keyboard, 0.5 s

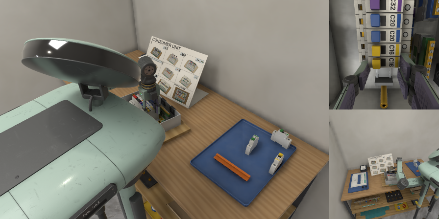R -92 729 891, 0 100 1, 84 -1 54, 44. Base. Camera 829, -2 63 78, 100 4 0

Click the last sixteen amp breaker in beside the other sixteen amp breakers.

> d1 r8 z11
